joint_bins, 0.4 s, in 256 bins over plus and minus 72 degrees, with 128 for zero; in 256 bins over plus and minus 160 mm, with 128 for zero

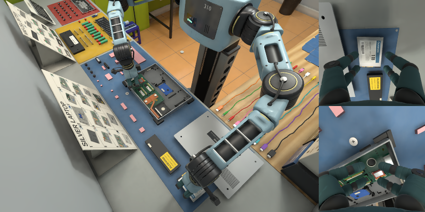R joints 82 34 -100 97 -92 79 4, 434 -108 42, -13 0 -99, -50 -86 6, 23, tips 19 -20 109, 19 19 109, -19 19 109, -19 -19 109. L joints 90 53 -110 57 -79 73 -1, 555 450 60, 0 0 -100, 100 -6 0, 57, tips 18 36 131, 19 -36 131, -19 -36 131, -19 36 131. Torso joints 689. Base. Camera 703 467 750, -33 -44 -84, -78 62 -2

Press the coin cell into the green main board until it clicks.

130 126 127 124 126 125 184 48 128 129 128 128 128 128 128 128 128 128 128 128 128 128 128 128 128 128 128 130 128 128 128 128 128 128 128 128 128 128 128 128 127 128 128 128
